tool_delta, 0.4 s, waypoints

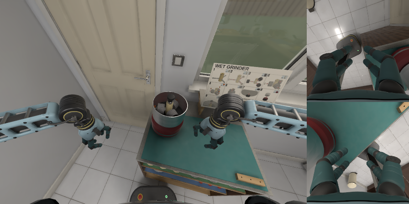R 235 461 203, 0 100 0, 50 0 -86, 45, tips 19 -30 131, 19 31 131, -19 30 131, -19 -30 131. L -244 463 200, 0 100 0, 50 0 87, 26, tips 18 21 131, 19 -21 131, -19 -21 131, -19 21 131. Base. Camera 1543, 0 73 68, 100 0 0

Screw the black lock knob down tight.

done
